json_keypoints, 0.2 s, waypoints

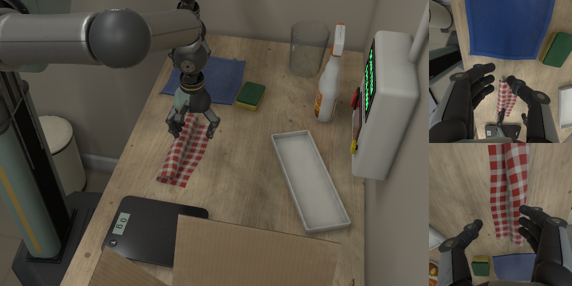R 473 -116 80, 0 0 -100, -98 21 0, 66, tips 0 -42 145, 23 41 146, 0 41 146, -23 41 147. L 444 94 142, 0 0 -100, 98 -18 0, 21, tips 0 20 145, 23 -18 147, 0 -18 146, -23 -18 146. Base. Camera 585 -1013 966, -5 69 -72, 100 7 0
{"right": {"points": [472.1, -115.9, 200.4, 514.3, -124.6, 80.5, 430.7, -106.4, 80.3], "thumb": [0.0, -42.4, 145.2], "index": [23.0, 41.0, 146.5], "middle": [0.0, 40.9, 146.4], "ring": [-23.0, 41.0, 146.8]}, "left": {"points": [443.4, 93.9, 261.5, 463.9, 90.2, 141.6, 423.7, 97.4, 141.4], "thumb": [0.0, 20.1, 145.1], "index": [23.0, -18.1, 146.6], "middle": [0.0, -18.4, 146.3], "ring": [-23.0, -18.0, 146.4]}, "base": [0.0, 0.0, 0.000]}

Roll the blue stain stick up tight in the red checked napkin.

{"right": {"points": [456.2, -113.5, 199.9, 497.9, -123.9, 80.0, 415.2, -102.3, 79.9], "thumb": [0.0, -42.1, 145.0], "index": [23.0, 41.6, 146.6], "middle": [0.0, 41.0, 146.6], "ring": [-23.0, 41.4, 146.5]}, "left": {"points": [443.5, 93.8, 261.4, 464.3, 89.9, 141.5, 423.5, 97.2, 141.3], "thumb": [0.0, 20.3, 145.2], "index": [23.0, -17.7, 146.5], "middle": [0.0, -18.9, 146.4]}, "base": [0.1, 0.0, 0.000]}
